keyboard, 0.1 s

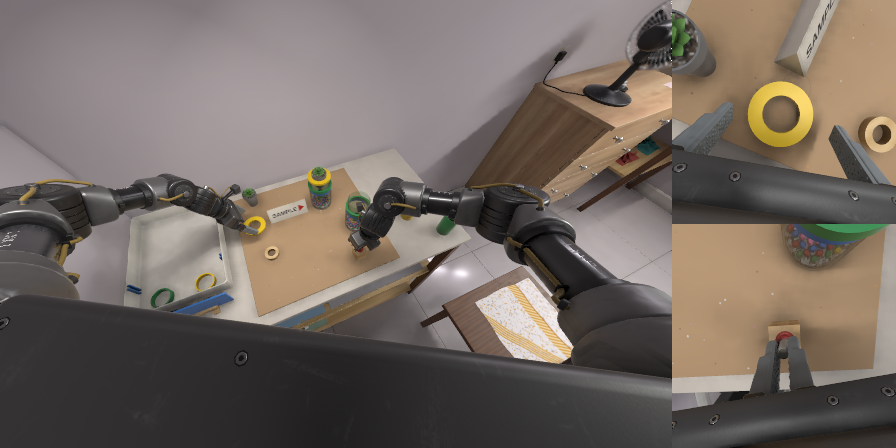R 88 695 361, -10 98 16, 85 0 53, 11. L -337 716 474, 34 91 25, 59 0 -81, 108. Base. Head 7 57. Camera 1586, 0 84 54, 100 0 0

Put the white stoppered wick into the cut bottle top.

R> r8 x4
